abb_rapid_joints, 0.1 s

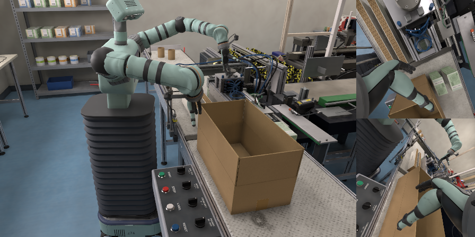R joints 17 115 -28 83 -52 92 51, 361 -519 346, 14 -3 -99, 22 98 0, 81, tips 13 -10 103, 18 89 104, 3 90 105. L joints 110 41 -95 71 -79 69 -28, 608 15 376, 49 -73 -47, 27 -39 88, 81, tips 13 10 103, 18 -89 104, 3 -90 105. Torso joints 316. Base. Camera 283 -1370 780, 1 89 -46, 100 -2 0
T_ROB_R: MoveAbsJ [17.3,115.5,-28.1,82.8,-52.3,92.0,51.4], vmax, fine, tool0;
T_ROB_R: g_MoveTo 80.6;
T_ROB_R: Set_thumb [12.6,-10.4,103.3];
T_ROB_R: Set_index [17.8,89.0,104.3];
T_ROB_R: Set_middle [3.4,89.6,105.3];
T_ROB_L: MoveAbsJ [110.1,41.3,-95.1,71.0,-79.5,69.5,-28.4], vmax, fine, tool0;
T_ROB_L: g_MoveTo 80.6;
T_ROB_L: Set_thumb [12.7,10.5,103.3];
T_ROB_L: Set_index [17.8,-89.1,104.2];
T_ROB_L: Set_middle [3.4,-89.6,105.2];
Set_torso [315.6];
Set_base [0.0,0.0,0.0];

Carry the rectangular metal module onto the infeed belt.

T_ROB_R: MoveAbsJ [17.4,115.6,-27.6,83.6,-52.5,91.5,52.5], vmax, fine, tool0;
T_ROB_R: Set_thumb [12.6,-10.3,103.3];
T_ROB_L: MoveAbsJ [109.7,41.8,-95.0,70.9,-79.3,69.5,-29.0], vmax, fine, tool0;
T_ROB_L: Set_thumb [12.8,10.3,103.3];
Set_base [2.3,8.9,2.4];
